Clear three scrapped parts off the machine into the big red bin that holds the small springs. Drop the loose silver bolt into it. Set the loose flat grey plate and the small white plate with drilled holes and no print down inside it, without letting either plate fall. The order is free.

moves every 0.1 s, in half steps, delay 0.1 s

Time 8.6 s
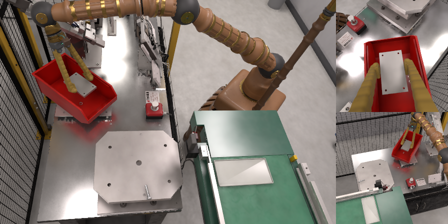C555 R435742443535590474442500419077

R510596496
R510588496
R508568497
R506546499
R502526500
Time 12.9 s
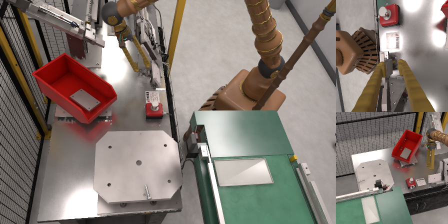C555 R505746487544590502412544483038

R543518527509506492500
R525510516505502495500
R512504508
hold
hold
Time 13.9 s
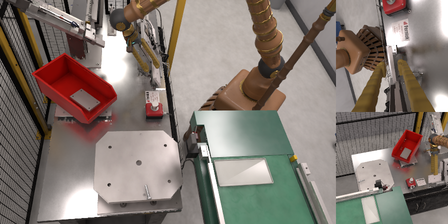C555 R516752494550587506414550491038

R515522504
R512522502
R508516501
R506510501
hold
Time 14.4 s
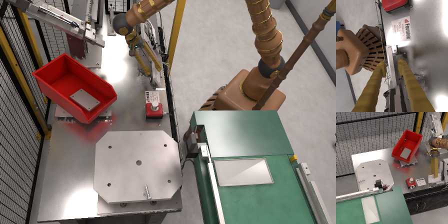C555 R519757495550586506414550491038

hold
R500498500500500500469
hold
R500500500
hold
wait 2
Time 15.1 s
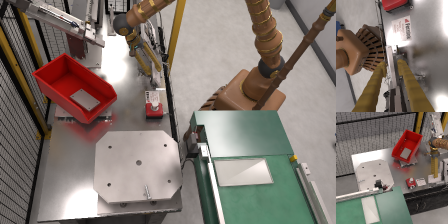C555 R519758495550586506414550491032

hold
hold
hold
hold
R500498500500500500495
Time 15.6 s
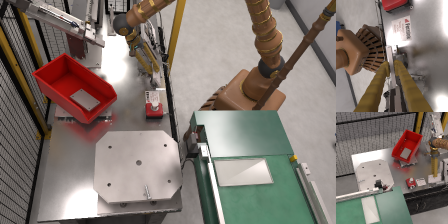C555 R519758495550586506414550491011

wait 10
R502490500
R505480495500500502500
R511464490499498506500
R514446486495498509500
R511436482488500516500
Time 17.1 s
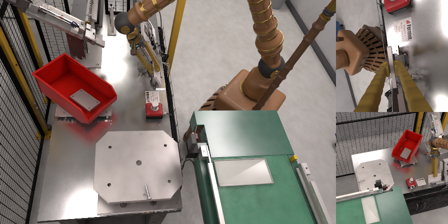C555 R520754494548587506413549490011

R505436479483504521500
R489442480478506524500
R477452482476506526500
R467462483476508528500
R461468484478510528500
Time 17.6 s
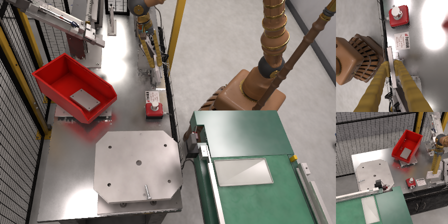C555 R520740489532594492406531487011

R458472489478510528500
R453476487479510530500
R447480488481512532500
R445482489483514531500
R441482489483514533500
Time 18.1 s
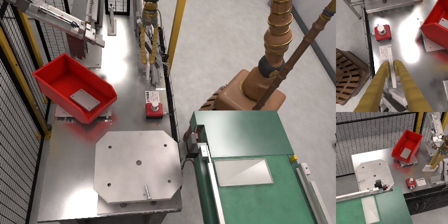C555 R507733485502595470400500493011

R438484490486514535500
R434486491489516534500
R431486489493516534500
R429486487495518533500
R425486488498520535500
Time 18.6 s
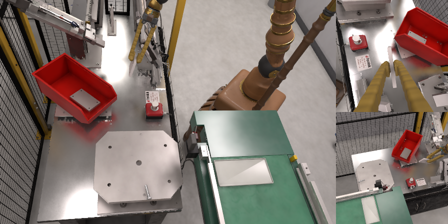C555 R490729482470587461405470508011

R423486486502520534500
R420486485506520534500
R418484483509522531500
R422486483512522526500
R445488485509516519500
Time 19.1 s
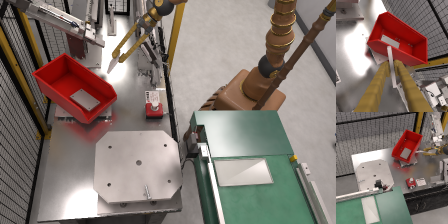C555 R469725478440575472420444522011

R468492489506510511500
R479492493505506505500
R479494493505506505500
R476490492503506508500
R478490491503506508500
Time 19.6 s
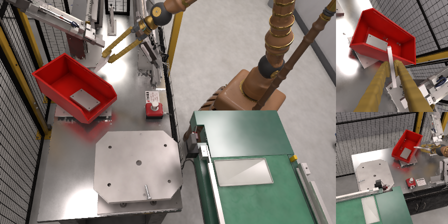C555 R460724476431570483428435525011

R478490491503506506500
R478490491505506505500
R465488487509512505500
R440482480515522508500
R416484471521530507500
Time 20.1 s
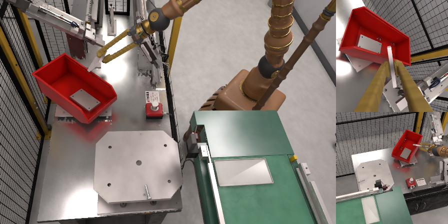C555 R453722474425566491435429527011

R405482463525536506500
R409482462523536502500
R413482466516534501500
R414490468514532498500
R411500466512532496500
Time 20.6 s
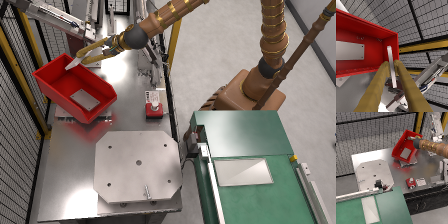C555 R431719466428564525443424531011

R416514469507526495500
R428532480503518495500
R449538488502510498500
R473532496
R490518500500500502500
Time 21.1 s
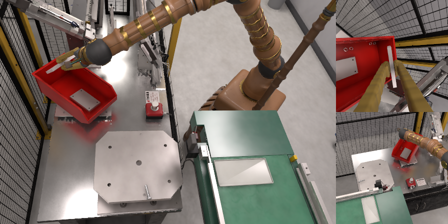C555 R412725459440568543445427539011

R496506501
hold
hold
R499516504502500502500
R495540507
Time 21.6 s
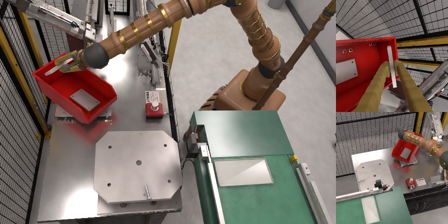C555 R410728459440567543445426539011

R492572512
R488592516
R487600518
R488588516
R494568511
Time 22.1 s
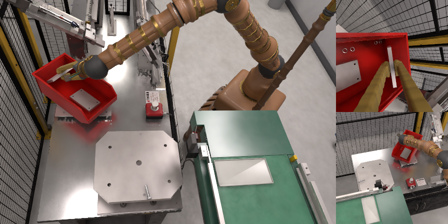C555 R408748463440567544446425539011

R497544507500500500509
R502528502
R508520499
R513516494
R513518494
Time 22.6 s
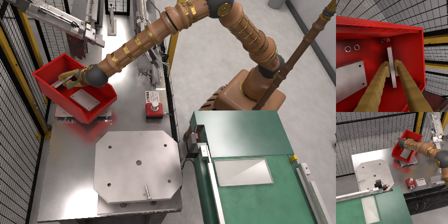C555 R407760464439567544446425538012

R511520494
R509520494
R508516497
R506512499
R502508500
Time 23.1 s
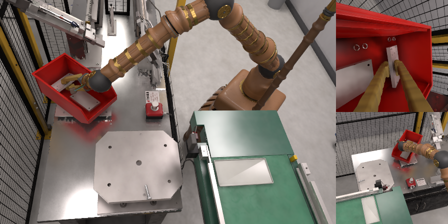C555 R410765462439566544446425538014

hold
hold
R500504502500500498514
R500504502500500498506
hold
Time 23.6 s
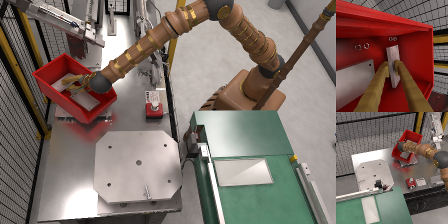C555 R410766462439566544446425538014

R500502502
hold
hold
R500500500498500498505
R500500502495500493500
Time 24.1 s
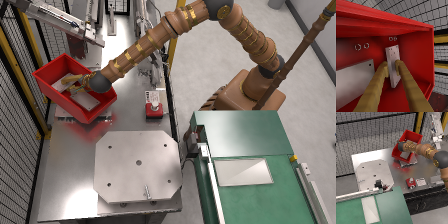C555 R410766462440566544446425538020

R498498502489500484511
R496498503484500478500
R496496503482500477512
R500498500482500475500
R504500497482500475500
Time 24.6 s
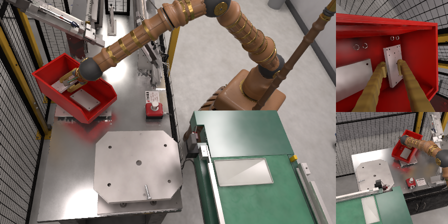C555 R410766463452580535435440547034

R505502493484500478500
R509502492487500482500
R511500494490500487500
R511496494493500493500
R507498495
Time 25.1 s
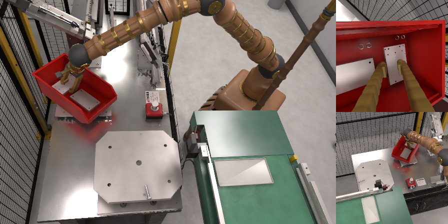C555 R412767462466591525426458553034

R502498498
hold
hold
R506486497
R511470492500498502500
R523446480501496506500
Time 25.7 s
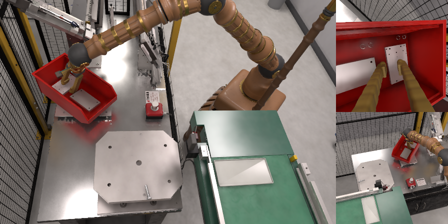C555 R413766461467591524426459553034

R536432472499496508500
R550422459500494514500
R559430450501490518500
R565440439502486522500
R566452436498482525500
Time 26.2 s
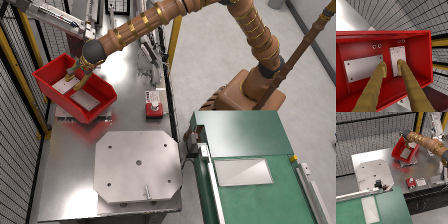C555 R421750453457588523428452550034

R571462429494480525500
R575470427489478522500
R575480427485476517500
R577486424482474513500
R577490424479472510500
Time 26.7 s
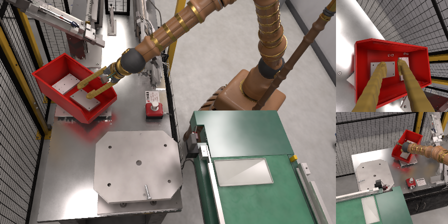C555 R442739433435575507432437539034

R576494422478472504500
R576498420476472500500
R570498423477472496500
R548502449483480495500
R522502476489490496500
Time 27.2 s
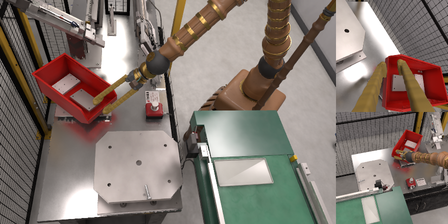C555 R461737413432571480428440534034

R511508490493494497500
R507504491496494499500
R506500489
R509500490498496498500
R511502490496494499500
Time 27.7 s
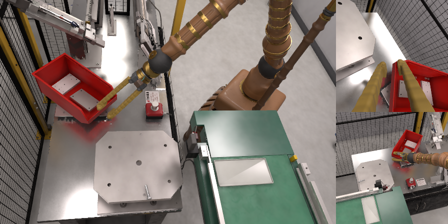C555 R466737406436570469424444532034

R511502490
R511500490497496496500
R510498488497496496500
R510498488497496496500
R510500488497496496500
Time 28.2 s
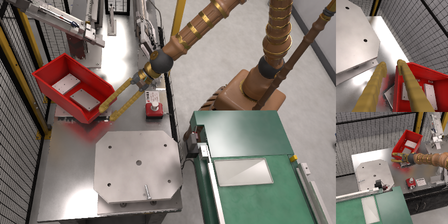C555 R469737404438570465422446531034

R510500488497496496500
R510500488497496496500
R516498477495492495500
R538498449490482489500
R558498423485474484500
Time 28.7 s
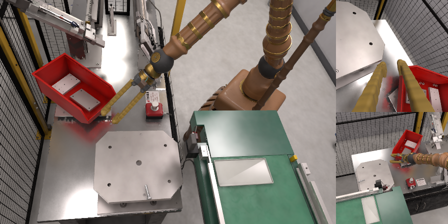C555 R472737399441570460419449529034

R563498415485472480500
R563500413488470478500
R561502413492470475500
R558502411496470474500
R556500410500470474500
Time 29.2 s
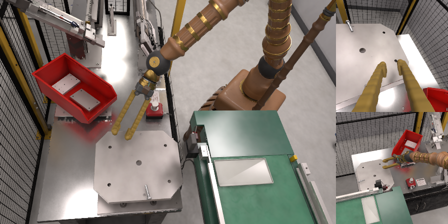C555 R488737377466574442407466512034

R554500410506470475500
R552502410510470476500
R552502410514472477500
R550502411517474481500
R550502411520476485500
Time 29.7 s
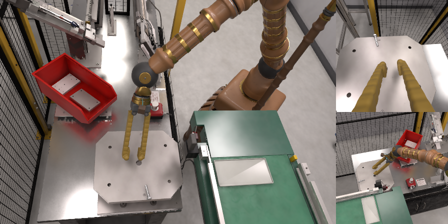C555 R502738354497583444402488486034

R550502409520478489500
R546502411515482491500
R540504422510488496500
R533502440504492499500
R523500458500494500500
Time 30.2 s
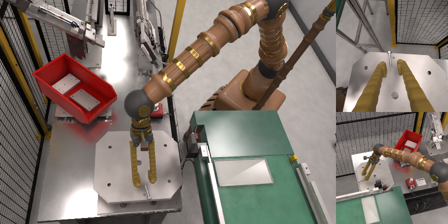C555 R514739331514590460405500468034

R512500476
R505500491498498498500
R502500498
hold
hold
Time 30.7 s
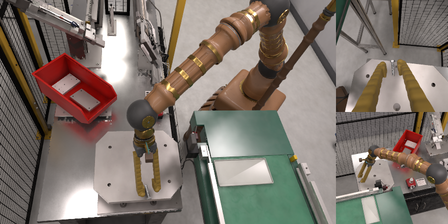C555 R518739324515590460406501465034

hold
R500508498500502500500
R501518494498504500500
R503526491
R501526492
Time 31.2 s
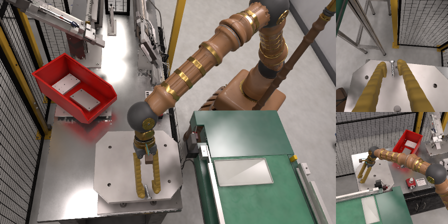C555 R518742323515590459406500467034

R501520494500502502500
R501512496
hold
hold
R500500500500500500473
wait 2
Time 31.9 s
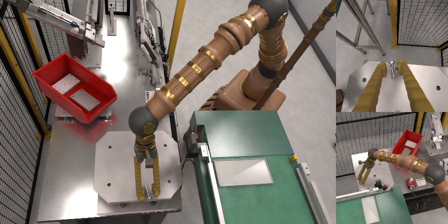C555 R518745322514590459405500468034

hold
hold
hold
hold
hold
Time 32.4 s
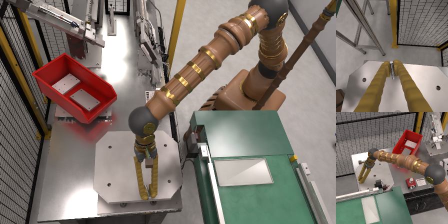C555 R518745322514590459405500468009

hold
R500500500500500500497
hold
hold
hold
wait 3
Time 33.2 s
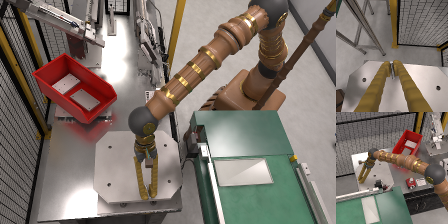C555 R518745322514590459405500468008

R500492502
R497482507
R489468520
R478462536498500502500
R463466559497502507500
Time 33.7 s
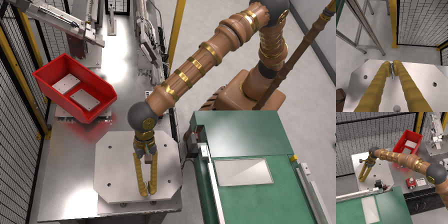C555 R516741325513590459405499468008

R450476577498504511500
R440484589499504516500
R436492594500506522500
R435496594500508526500
R436500594505508528500
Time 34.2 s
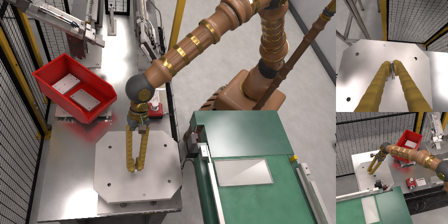C555 R501736347499590456405485472007

R435502596509508529500
R435504594511508529500
R433506594514508526500
R435510594518510525500
R435508596520510523500
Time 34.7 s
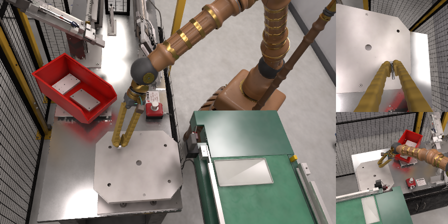C555 R484738373475590464409466476007

R435508596522508521500
R435510594525508518500
R435512596527510516500
R435512596528510512500
R435512594530510509500
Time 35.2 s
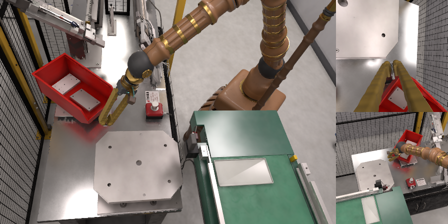C555 R467740399460590484414457474007

R435514594532510507500
R437518596531510503500
R437520596530510499500
R436524594530508497500
R436530594528508495500
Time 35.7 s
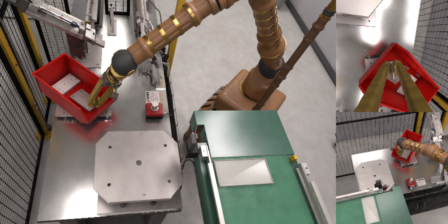C555 R451744422458590507412462471007

R440536589523508494500
R450542575517506495500
R459546559512504496500
R476542536
R488530516
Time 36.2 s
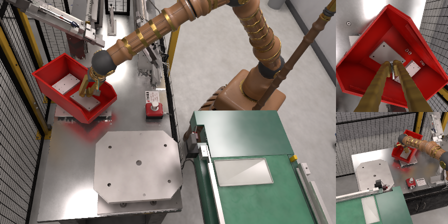C555 R436756444465590525409473470007

R496514503
R500504500502500502500
hold
hold
R500498500500500500533
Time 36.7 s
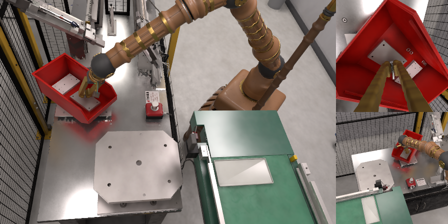C555 R436759445464590526409472469007

hold
hold
hold
hold
hold
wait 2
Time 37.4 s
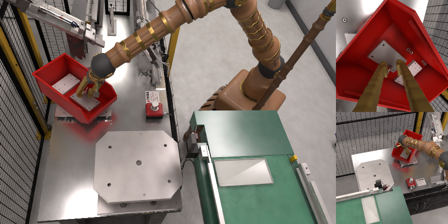C555 R436759445464590526409472469032

R500496500
R500482500
R500462500
R500436500
R500418500500500500539
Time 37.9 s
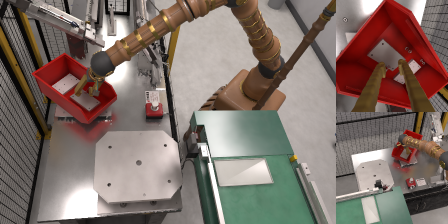C555 R436755445464590526409472469041

R505408503
R511404504
R521408505
R530410507
R536420510
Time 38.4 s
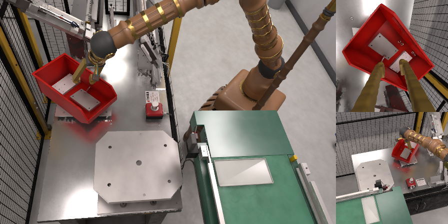C555 R437734446464590525409472469047

R538432510
R530452509
R521470507
hold
R502496500
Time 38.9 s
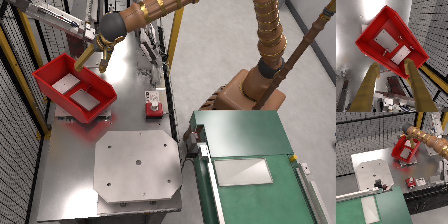C555 R446715448464590525409472469080

R500500500
hold
hold
hold
hold
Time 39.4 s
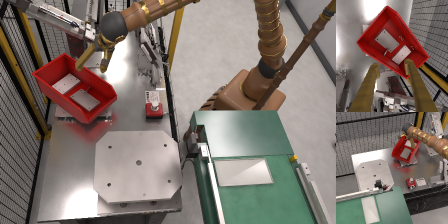C555 R447715448464590526409472469080

hold
hold
hold
hold
hold
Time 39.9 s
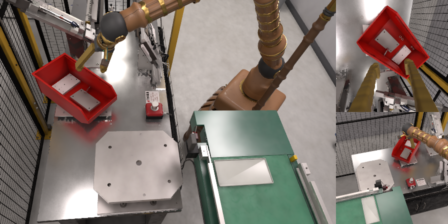C555 R447715448464590526409472469080

done
